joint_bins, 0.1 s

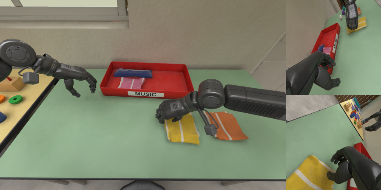R joints 95 54 -96 123 87 -49 -27, 407 -112 56, 21 -7 -98, 0 100 -7, 33, tips 15 23 125, 21 70 125, 4 71 125, -13 71 122, -28 74 110. L joints 87 65 -67 106 102 -70 -21, 479 242 162, 0 0 -100, -50 87 0, 42, tips 14 -19 124, 21 -75 125, 4 -75 126, -12 -76 122, -28 -78 109. Torso joints 207. Base. Head 0 40. Camera 141 0 512, 68 0 -74, 0 -100 0

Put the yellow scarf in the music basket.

126 127 126 126 128 132 122 87 128 128 128 128 128 128 128 128 128 128 128 128 128 128 128 128 128 128 128 128 128 128 111 128 128 128 128 128 128 128 128 128 128 128 128 128 128 128 128 128 128 128 128 128
